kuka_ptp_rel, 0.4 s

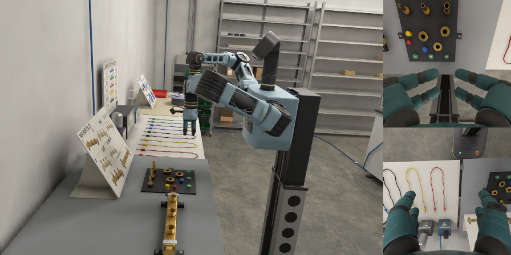R joints -3 120 23 120 -55 91 127, 363 -307 300, 0 0 -100, 0 100 0, 112, tips 19 -66 131, 19 66 131, -19 66 131, -19 -66 131. L joints 117 16 -105 106 -66 77 -5, 376 -10 195, 0 0 -100, 2 -100 0, 23, tips 19 19 109, 19 -20 108, -19 -20 108, -19 20 108. Torso joints 749. Base. Camera 396 1271 639, -2 -95 -30, -100 0 7

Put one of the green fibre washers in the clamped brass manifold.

L: PTP_REL {A1 -3.95, A2 -1.12, A3 -4.26, A4 2.99, A5 -5.94, A6 -5.51, A7 3.80}
L: GRIP(24.1)
L: SET_thumb({thumb_x 0.0, thumb_y 2.6, thumb_z 1.8})
L: SET_index({index_x 0.0, index_y -4.3, index_z 2.6})
L: SET_middle({middle_x 0.0, middle_y -4.3, middle_z 2.6})
L: SET_ring({ring_x 0.0, ring_y 4.3, ring_z 2.6})
